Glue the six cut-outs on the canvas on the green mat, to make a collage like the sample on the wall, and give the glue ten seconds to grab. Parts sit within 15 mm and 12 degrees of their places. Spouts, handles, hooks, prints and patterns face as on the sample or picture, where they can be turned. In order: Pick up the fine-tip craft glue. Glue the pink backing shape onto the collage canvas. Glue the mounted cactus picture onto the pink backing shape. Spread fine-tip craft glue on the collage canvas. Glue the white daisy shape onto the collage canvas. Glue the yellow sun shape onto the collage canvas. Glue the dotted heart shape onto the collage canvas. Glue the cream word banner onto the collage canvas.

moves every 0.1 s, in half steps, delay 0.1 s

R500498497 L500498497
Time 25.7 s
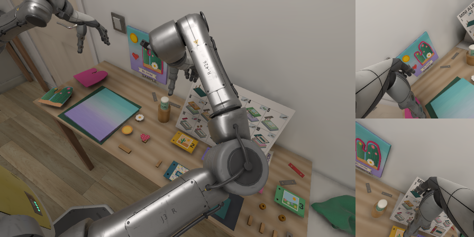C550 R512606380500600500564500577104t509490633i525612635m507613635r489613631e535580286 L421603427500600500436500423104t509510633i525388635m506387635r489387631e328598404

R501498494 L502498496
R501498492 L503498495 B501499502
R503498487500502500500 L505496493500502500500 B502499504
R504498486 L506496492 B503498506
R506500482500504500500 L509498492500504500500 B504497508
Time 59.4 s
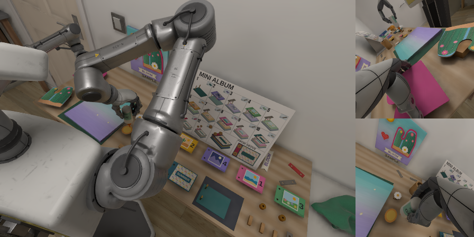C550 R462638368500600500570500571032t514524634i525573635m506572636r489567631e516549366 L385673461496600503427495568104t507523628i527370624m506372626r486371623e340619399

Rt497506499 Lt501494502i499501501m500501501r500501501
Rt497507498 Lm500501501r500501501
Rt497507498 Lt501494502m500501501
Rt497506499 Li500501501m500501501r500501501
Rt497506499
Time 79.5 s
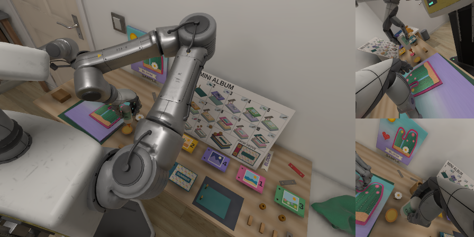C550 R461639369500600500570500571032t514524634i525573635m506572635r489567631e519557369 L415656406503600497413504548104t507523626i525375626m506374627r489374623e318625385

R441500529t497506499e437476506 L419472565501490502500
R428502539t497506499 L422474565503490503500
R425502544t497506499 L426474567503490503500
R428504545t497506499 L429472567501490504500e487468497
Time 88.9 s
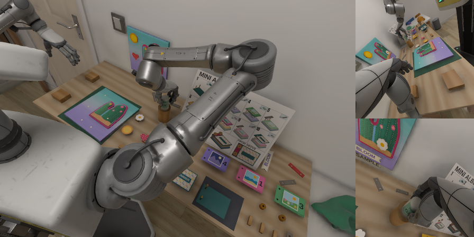C550 R500647396500600500570500571032t514524634i525573635m506572635r489567631e554560347 L365639449500600500404500529104t507523626i525375626m506374627r489374623e309607382

R502510499t497506499
Rt497506499
Rt497506499
Rt497507499
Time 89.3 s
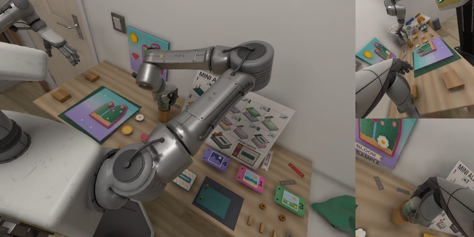C550 R499649396500600500570500571032t514524634i525573635m506572635r489567631e554562348 L365639449500600500404500529104t507523626i525375626m506374627r489374623e309607382

Rt498505500i500498500
Rt499501500i500499500m500499500
Rt500500499i500501500m500501500
Rt500499500r500501500
Ri500501500m500502500r500502500
Rt500499500i500502500r500502500
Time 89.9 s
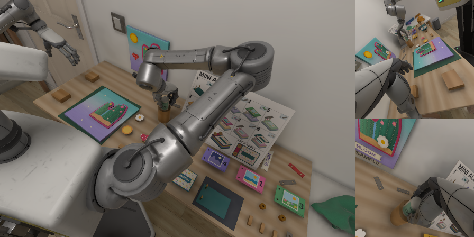C550 R500649396500600500570500571034t514523634i525574635m506573635r489567631e554562348 L365639449500600500404500529104t507523626i525375626m506374627r489374623e310607382

Rt500497500i500504500m500504500r500504500
Rt499494500i500508500m500509500r500509500
Rt499493500i500509500m500510500r500512500
Rt499496500r500513500
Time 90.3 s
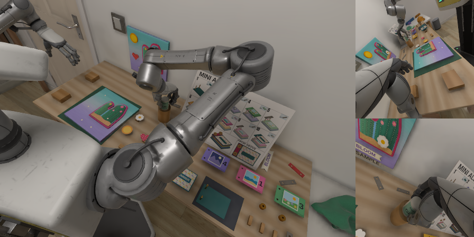C550 R500649396500600500570500571043t513520634i525579635m506578635r489573631e554562348 L365639449500600500404500529104t507523626i525375626m506374627r489374623e309607382

Rt500499500
Rm500501500
R500494497t500501500
R500482497
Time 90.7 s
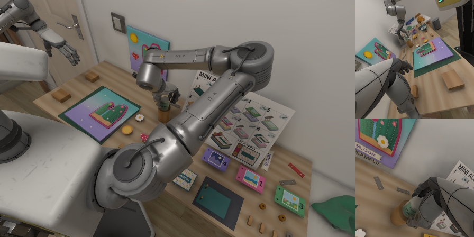C550 R500649396500600500570500571053t513516634i525585635m506585635r489585631e554562348 L365639449500600500404500529104t507523626i525375626m506374627r489374623e309607382

R502466496
R502448496
R500436497
R502444499
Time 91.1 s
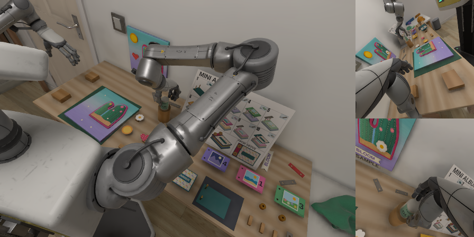C550 R500642396501600500570500571052t513516634i525585635m506585635r489585631e555559345 L365639449500600500404500529104t507523626i525375626m506374627r489374623e309607382

R502464499
R502482499
hold
hold
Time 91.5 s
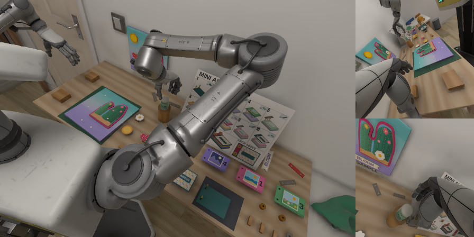C550 R499634397500600500570500571052t513516634i525585635m506585635r489585631e555555342 L365639449500600500404500529104t507523626i525375626m506374627r489374623e310607382

hold
hold
hold
R502500496
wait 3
Rt500499500i499502500m500499499
Rt499493501i498509502m499486493r499492498
Rt497483501i494517501m499469475r499471484
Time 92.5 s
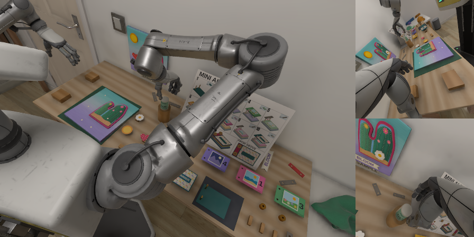C550 R500634396500600500570500571053t513516634i525585635m506585635r489585631e555555342 L365639449500600500404500529104t507523626i525375626m506374627r489374623e309607382

Rt496478499i494522498m500466456r500461463
Rt497482498i494517497m501480460r501470450
Rm501493477r501489461
Rm501499489r501499480
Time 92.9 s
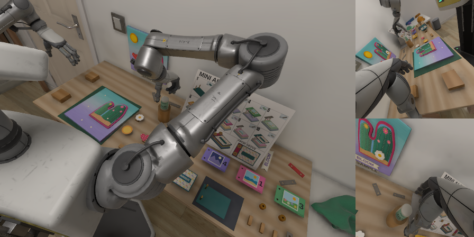C550 R500634396500600500570500571069t509494634i518610635m506548592r488544593e555555342 L365639449500600500404500529104t507523626i525375626m506374627r489374623e310607382

Rr500501493
Rr500500497
hold
hold
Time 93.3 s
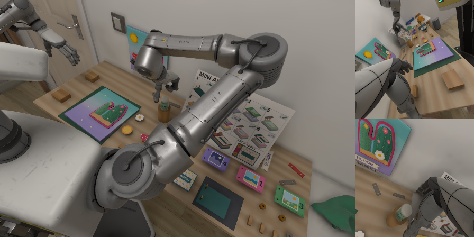C550 R500634396500600500570500571073t509490633i517613634m507547581r489544572e555555342 L365639449500600500404500529104t507523626i525375626m506374627r489374623e310607382

R486506499500502500500t500502500i499495501
R469514503500504500500t501506500i500492501
R444526508500508500500t501508501i500490501
R425536510500510500500t501509500i500490500
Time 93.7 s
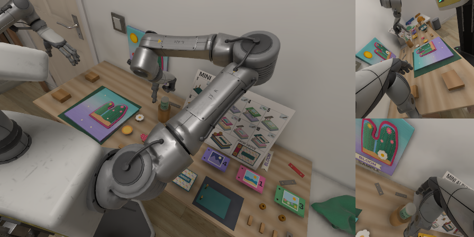C550 R495636397500600500572500570065t510495633i516605635m507547581r489543571e552555346 L365639449500600500404500529104t507523626i525375626m506374627r489374623e309607382

R417546507500512500500t502510500i500490499
R419556500501512502500t502511498i500490496
R430566485501512502500t502510494i500490492e424542566
R446576472501512502500t502510491i500490490
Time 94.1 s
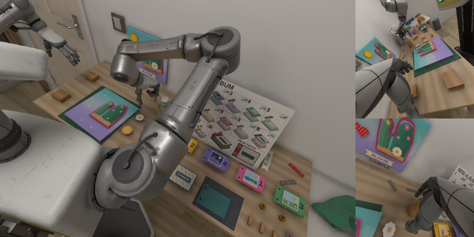C550 R478647398500600500577500563044t512508633i516591633m507547581r489543571e536561362 L365639450500600500404500529104t507523626i525375626m506374627r489374623e310607382

R460580468500510500500t503509491i500496495
R474578469500508500500t501504495i500496496
R488562479t501502497
R497542490t500501499
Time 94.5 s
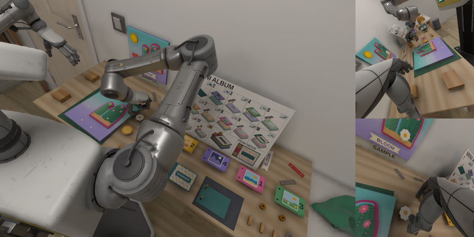C550 R470664392501600500582500558030t514518623i516582624m507547581r489543571e524573372 L365639449500600500404500529104t507523626i525375626m506374627r489374623e310607382

R501520494t500501501
Rt499501503i500497499m500500498r500500499
Rt500500499i500501500m500500499r501500500
Rt500501499i500499500
Ri500502501r500500501
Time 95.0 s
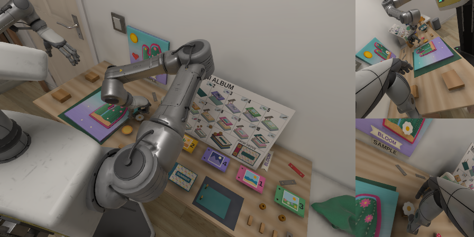C550 R469668392500600500582500558029t514519623i517581623m507547580r490543571e523577374 L365639449500600500404500529104t507523626i525375626m506374627r489374623e309607382

R502498499t500501500
hold
R502498499
hold
R502498499
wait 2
R499514498
R499528498
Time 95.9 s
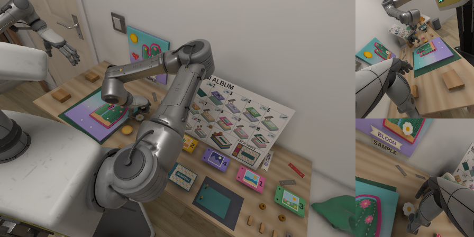C550 R469669392500600500582500558028t515520623i517582624m507547580r489543572e523578374 L365639449500600500404500529104t507523626i525375626m506374627r489374623e310607382

R500530497
R500522497
R500512497
hold
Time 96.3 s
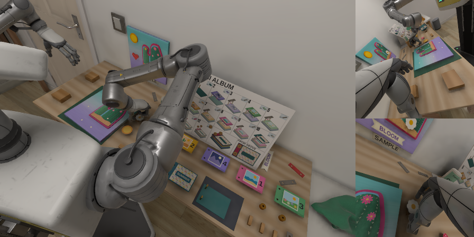C550 R469674392500600500582500558028t515520623i517582624m507547580r489543572e522581375 L365639449500600500404500529104t507523626i525375626m506374627r489374623e310607382

hold
hold
Rt500502500i500496500
Rt500504500i500495500
Ri500495500
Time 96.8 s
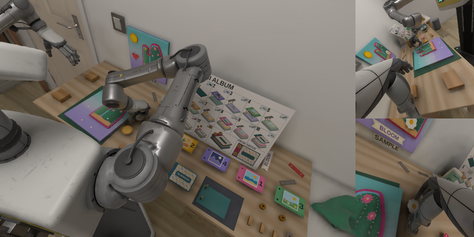C550 R469674392500600500582500558025t515521623i517579624m507547580r489543572e521581375 L365639449500600500404500529104t507523626i525375626m506374627r489374623e309607382

Ri500495500
Rt501503499i501495500
Rt501505499i501495500
Rt501505500i501495500
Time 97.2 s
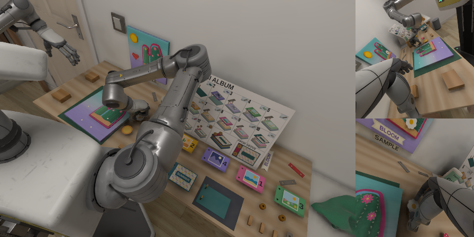C550 R469674392500600500582500558018t516525622i518573624m507547580r489543572e521581375 L365639449500600500404500529104t507523626i525375626m506374627r489374623e310607382

Rt500501500i500499500
Rt500503499i500496498m500500499r500500498
Rt500504499i500494498m500500496r500500497
Rt500505499i501494498r500500497
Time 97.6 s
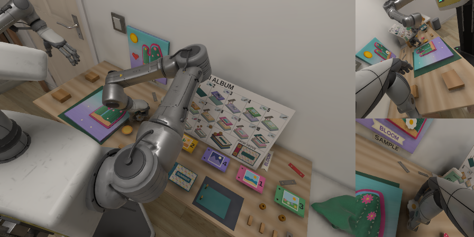C550 R469674392500600500582500558018t516525622i517573624m507547579r489544571e521581375 L365639449500600500404500529104t507523626i525375626m506374627r489374623e310607382

Rt500506499m500500497r500500497
Rt500506499m500500497r500500497
Rt500506499m500500497r500500497
hold
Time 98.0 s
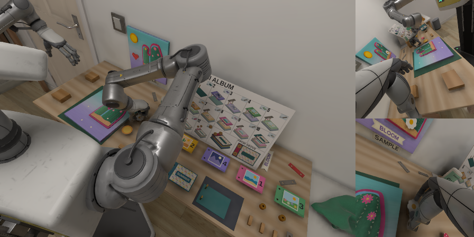C550 R469674392500600500582500558018t516525622i518573624m507547574r489544566e521581375 L365639449500600500404500529104t507523626i525375626m506374627r489374623e310607382

Rt500505499m500500497r500501497
hold
hold
R502500496m500501498r500501498
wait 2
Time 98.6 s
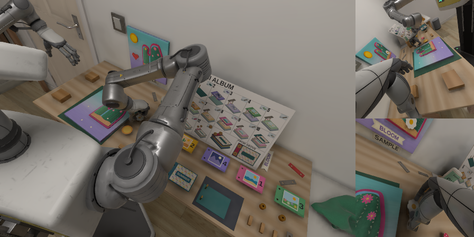C550 R469674392500600500582500558019t516525622i518573624m507547570r489545562e521581375 L365639449500600500404500529104t507523626i525375626m506374627r489374623e310607382

R502492499
R500484497
R500476497
R495468497
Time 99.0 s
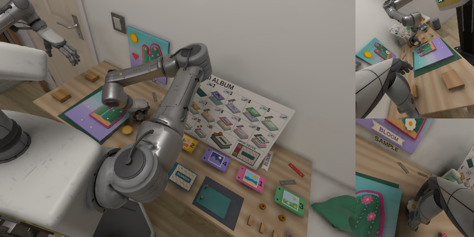C550 R469671392500600500582500558019t516525622i518573624m507548569r489545562e522580375 L365639449500600500404500529104t507523626i525375626m506374627r489374623e310607382

R474466493500502500500
R447470490500506500500
R425480485500508500500e423498523
R413490484500510500500e401486522
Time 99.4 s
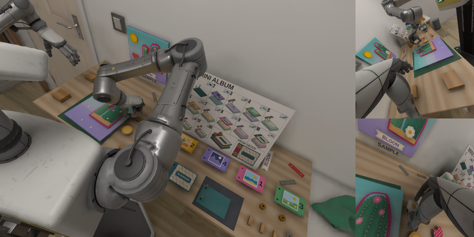C550 R461666391500600500583500555019t516525622i518573624m507548569r489545562e517577376 L365639449500600500404500529104t507523626i525375626m506374627r489374623e309607382

R408496483498512501500e396492519
R408498483498512501500e399502514
R419502484500510500500e407496507
R434506487500508500500e418494501
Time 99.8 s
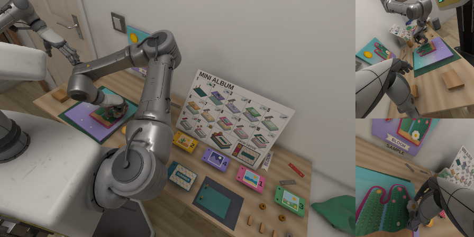C550 R441665387501600499588500548019t515525622i518573624m507548569r489545562e495576380 L365639449500600500404500529104t507523626i525375626m506374627r489374623e310607382

R453512490
R470516492
R485518494
R496516498
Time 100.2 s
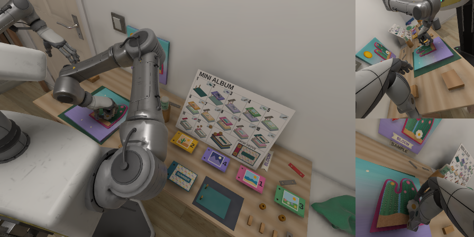C550 R432668386501600499589500546019t515525622i518573624m507548569r489545562e482576380 L365639449500600500404500529104t507523626i525375626m506374627r489374623e310608382

hold
hold
hold
hold
Rt500504499i500495498
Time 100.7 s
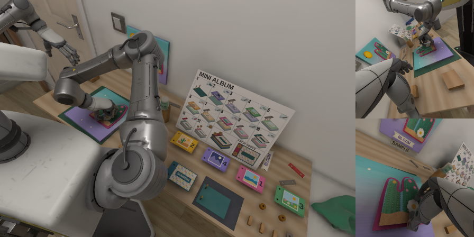C550 R432670386501600499589500546019t515525622i518573624m507548569r489545562e481578380 L365639449500600500404500529104t507523626i525375626m506374627r489374623e310608382

Rt500501500i500498500
Rt500499500i500501500
hold
Rt500499500i500502500
